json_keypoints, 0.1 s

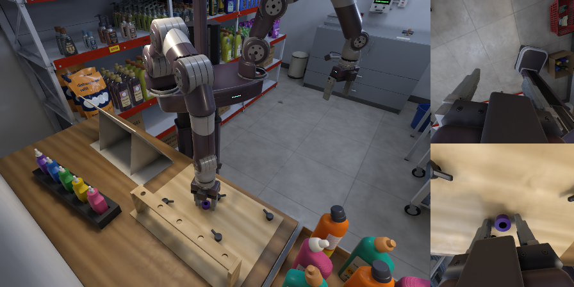R 376 -140 23, -1 0 -100, -64 -77 0, 54. L 239 500 294, 0 0 -100, 0 -100 0, 94. Base. Camera 889 -309 762, -72 29 -64, 36 93 1
{"right": {"points": [376.5, -139.9, 142.6, 399.4, -111.4, 22.5, 352.2, -168.5, 22.8]}, "left": {"points": [239.0, 500.2, 414.5, 238.9, 443.0, 294.6, 238.9, 557.0, 294.4]}, "base": [0.0, 0.0, 0.000]}

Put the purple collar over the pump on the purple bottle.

{"right": {"points": [376.7, -139.6, 141.9, 386.9, -126.5, 21.9, 365.2, -152.8, 22.0]}, "left": {"points": [239.5, 500.0, 414.3, 239.4, 442.8, 294.4, 239.4, 556.8, 294.2]}, "base": [0.1, 0.1, 0.000]}
